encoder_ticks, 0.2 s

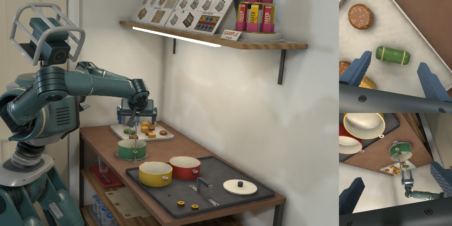R joints -51 146 60 102 -17 55 111, 399 -10 290, -22 68 -70, -95 -30 0, 110. L joints 71 114 -92 77 -71 83 -147, 151 673 67, -6 -20 -98, -95 30 0, 77. Torso joints 368. Base. Camera 842 -1462 725, -21 94 -26, 97 23 5
1463,3708,2734,3203,1851,2678,3310,110,2861,3341,996,2929,1238,2988,375,77,368,0,0,2048

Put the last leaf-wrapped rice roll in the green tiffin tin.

1463,3708,2734,3203,1851,2678,3311,110,2861,3337,983,2929,1241,2974,375,77,367,0,0,2048
